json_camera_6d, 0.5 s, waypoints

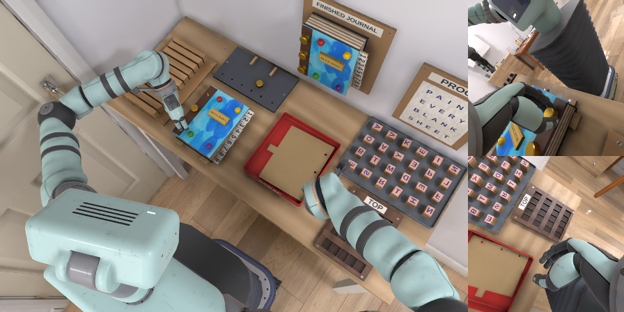R 179 96 876, -29 -28 91, 47 79 39, 20, tips 13 23 104, 20 56 105, 5 56 105. L -163 -100 1107, 12 37 92, -50 -78 38, 16, tips 15 -25 104, 20 -53 105, 5 -55 105. Base. Camera 1029, -12 -36 -92
{"right": {"position": [0.179, 0.096, 0.876], "rotation": [0.832, -0.546, 0.096, 0.473, 0.789, 0.392], "gripper": 0.020, "thumb": [0.013, 0.023, 0.104], "index": [0.020, 0.056, 0.105], "middle": [0.005, 0.056, 0.105]}, "left": {"position": [-0.163, -0.100, 1.107], "rotation": [-0.858, 0.507, -0.086, -0.499, -0.781, 0.376], "gripper": 0.016, "thumb": [0.015, -0.025, 0.104], "index": [0.020, -0.053, 0.105], "middle": [0.005, -0.055, 0.105]}, "base": [0.000, 0.000, 0.000]}

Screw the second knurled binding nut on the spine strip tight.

{"right": {"position": [0.180, 0.096, 0.876], "rotation": [0.832, -0.546, 0.097, 0.472, 0.789, 0.394], "gripper": 0.020, "thumb": [0.013, 0.023, 0.104], "index": [0.021, 0.057, 0.105], "middle": [0.005, 0.056, 0.105]}, "left": {"position": [-0.161, -0.101, 1.106], "rotation": [-0.456, 0.846, -0.276, -0.882, -0.387, 0.270], "gripper": 0.023, "thumb": [0.015, -0.022, 0.104], "index": [0.020, -0.056, 0.105], "middle": [0.005, -0.059, 0.105]}, "base": [0.000, 0.000, 0.000]}
